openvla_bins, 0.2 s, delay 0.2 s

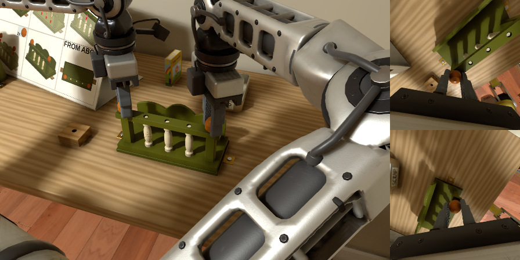R 32 -11 590, -2 78 63, 33 60 -73, 26. L -136 -46 630, -2 78 63, 33 60 -73, 26. Base. Camera 471, 2 -78 -63

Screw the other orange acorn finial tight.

128 128 128 128 128 128 0 128 128 128 126 198 185 0 128 128 128
